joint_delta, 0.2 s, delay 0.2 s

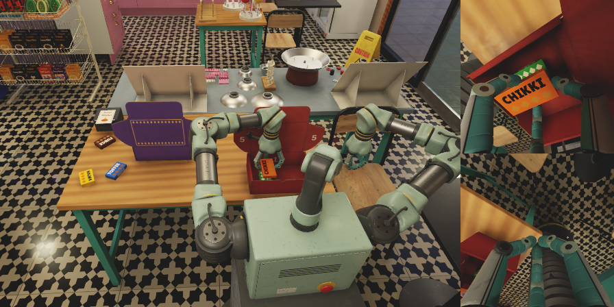R joints 121 65 -115 114 -111 107 12, 419 -356 134, -1 0 -100, -100 0 1, 4, tips 0 -10 147, 9 5 146, -8 5 147. L joints 100 6 -98 82 -111 102 40, 506 -36 95, 0 0 -100, 100 -5 0, 57, tips 0 34 146, 33 -19 146, -32 -19 146. Torso joints 245. Base. Camera -390 232 985, 73 -9 -67, -11 -99 1

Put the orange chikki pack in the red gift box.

R500500500501500500500501t500500500i500500500m500500500 L446500481508469455531485t500495499i486505496m514503497 B500500500
